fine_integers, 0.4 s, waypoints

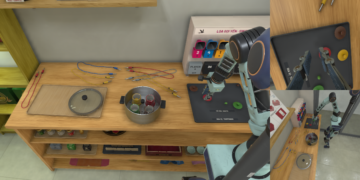R 476 65 112, 25 3 -97, 96 9 25, 26. Base. Camera -319 443 1006, 68 4 -73, 3 -100 -3
47554,6492,11185,19988,21909,2911,2599,0,0,0

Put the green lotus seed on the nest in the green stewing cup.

46734,-8811,7175,18306,22294,3856,2600,-1,4,0
